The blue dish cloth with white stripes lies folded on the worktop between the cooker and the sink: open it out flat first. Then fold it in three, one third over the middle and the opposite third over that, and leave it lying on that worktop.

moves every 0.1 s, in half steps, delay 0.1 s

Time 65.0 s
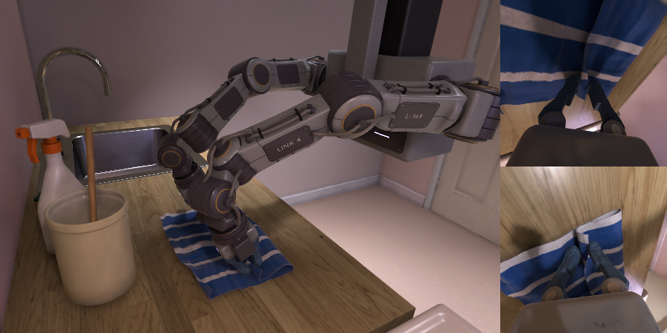C522 R478602431537591521579458544011e501525458 L505602381537591520580458544012e541523386

R479466488494500509500 L479466488494500509500
R470458483490500517507 L470458483490500517504
R460456480486500525500 L460456480486500525500
R449466471483500530500 L450466472484500532500
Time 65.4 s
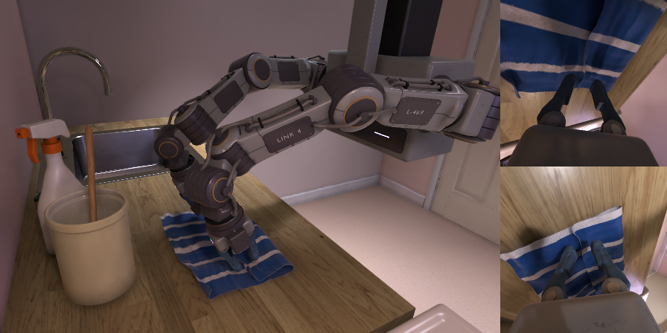C522 R475597429532593518582464545022e501522458 L502597379532593517582464545022e541521386

R436478463480500537500 L434478464482500536500
R421488454478500538500 L421490456478500538500
R413496450478500538500 L412496451478500538500
R421500454480500534500 L421498456480500534500e492534509
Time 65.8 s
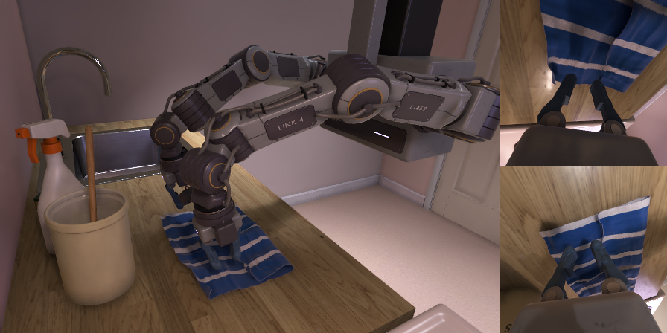C522 R463593423512599506587487548022e501520459 L490594373512599506587487548022e542518385

R442500465486500525500 L441500467486500525500e493532508
R465500479492500516500 L464500482492500516500
hold
R492500496
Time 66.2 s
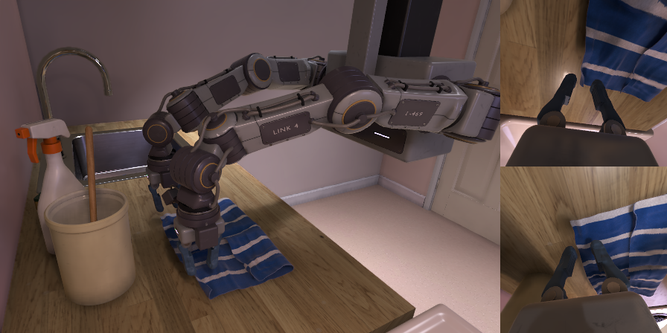C522 R456593418501600500588499548022e501523458 L483594369501600500588499548022e541522386

hold
hold
hold
R496514498 L498514501
R495530496 L496528505
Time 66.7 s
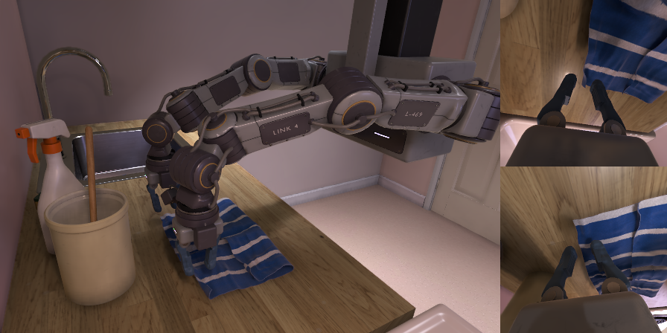C522 R455593418500600500588500548022e501523458 L482594369500600500588500548022e541522386

R491544494 L496544508
R491552494 L495552511
R492548496 L498550507
R498540497 L498542504
